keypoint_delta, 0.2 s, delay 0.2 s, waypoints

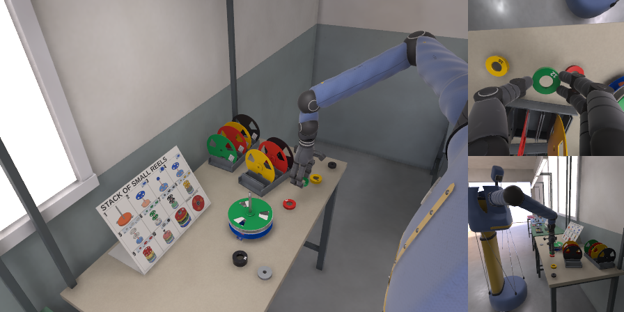R 253 944 1133, -2 100 -1, -62 -2 -79, 46, tips 0 -36 176, 15 33 178, -15 32 178. Base. Camera 1040, -3 58 81, 100 4 0

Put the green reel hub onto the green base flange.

R457469470487499491513500506t500514497i500489498m500490498 B500500500
